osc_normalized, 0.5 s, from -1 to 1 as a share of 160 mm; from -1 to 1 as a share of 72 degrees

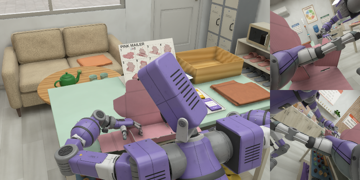R 305 -217 789, 5 35 -94, 13 93 35, 96, tips 122 1 31, 26 142 99, 4 151 104, -18 143 100. L 488 65 827, -23 -41 -88, -5 91 -41, 63, tips 122 -1 31, 21 -80 126, 3 -77 124, -14 -89 128. Base. Camera -485 450 1679, 81 -32 -48, -37 -93 -1

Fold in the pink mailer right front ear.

[0.188, 0.184, 0.188, -0.007, 0.006, 0.000, -1.00, 0.000, 0.000, 0.000, 0.000, 0.000, 0.000, 0.000, 0.000, 0.000, 0.000, 0.000, 0.000, 0.000, 0.000, 0.000, 0.000, 0.000, 0.000, -0.25, 0.000, 0.000, 0.000, 0.000, 0.000, 0.000, 0.000, 0.000, 0.000, 0.000, 0.000, 0.000, 0.000, 0.000, 0.000]
